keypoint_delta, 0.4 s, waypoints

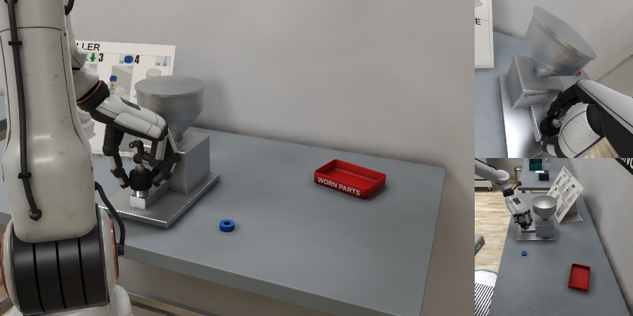R -194 484 1000, 0 100 0, 94 0 35, 41, tips 23 34 176, 34 96 178, 9 96 177, -14 58 84, -31 59 75. Base. Camera 566, 0 40 92, 100 -1 0

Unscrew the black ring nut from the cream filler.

R499501501501501553502500447t500498500i500503500m500503500r500499503l501499504 B500500500
